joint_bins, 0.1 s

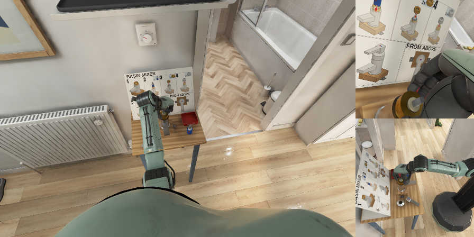R joints 18 26 83 -26 -83 43, 671 -266 996, -1 0 -100, 45 -89 -1, 40, tips 20 26 149, 31 86 149, 8 86 149, -13 50 69. Torso joints 785. Camera 95 -36 1758, 53 -30 -80, -49 -87 0

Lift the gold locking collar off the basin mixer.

134 124 133 145 136 99 56 128 128 128 128 128 129 128 128 128 127 128 128 128
